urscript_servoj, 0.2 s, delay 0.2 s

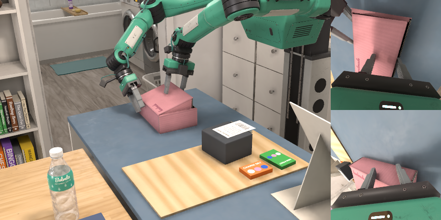R joints 77 25 -102 68 -53 55 -156, 664 -47 46, -15 61 -78, -3 -79 -61, 53. L joints 99 13 -118 106 75 -63 6, 534 -4 100, 25 0 -97, -97 3 -25, 54. Torso joints 685. Base. Camera 1187 1379 676, -37 -84 -39, -90 42 -5
servoj([1.3508, 0.4438, -1.7770, 1.1891, -0.9337, 0.9596, -2.7284]) # right
rq_move(132) # right
servoj([1.7246, 0.2340, -2.0681, 1.8572, 1.3005, -1.1033, 0.1080]) # left
rq_move(130) # left
set_torso([0.685])
set_base([0.000, 0.000, 0.0000])

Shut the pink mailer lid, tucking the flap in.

servoj([1.3496, 0.4424, -1.7764, 1.1853, -0.9320, 0.9620, -2.7297]) # right
servoj([1.6992, 0.2379, -2.0382, 1.7834, 1.4512, -1.1145, -0.0306]) # left
rq_move(116) # left
set_base([0.000, 0.000, 0.0003])
